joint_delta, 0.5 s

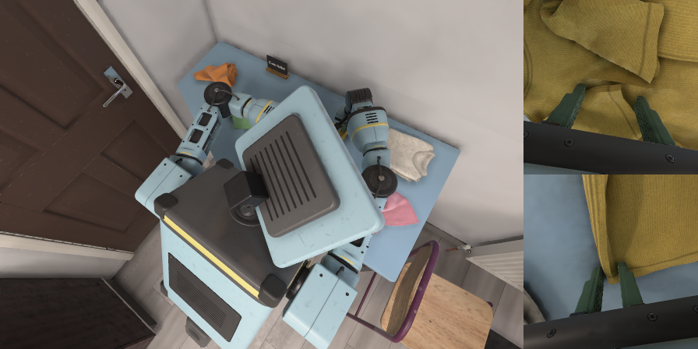R joints 121 0 -90 42 87 -87 42, 672 -42 836, 6 0 -100, 0 100 0, 21. L joints 125 22 -94 111 90 -86 -1, 433 40 840, 0 0 -100, 100 0 0, 66. Torso joints 326. Base. Camera 66 -163 1746, 25 30 -92, 59 -80 -10

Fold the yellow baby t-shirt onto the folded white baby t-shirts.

R500492501490499500499492 L500500500500500500500488 B500500500
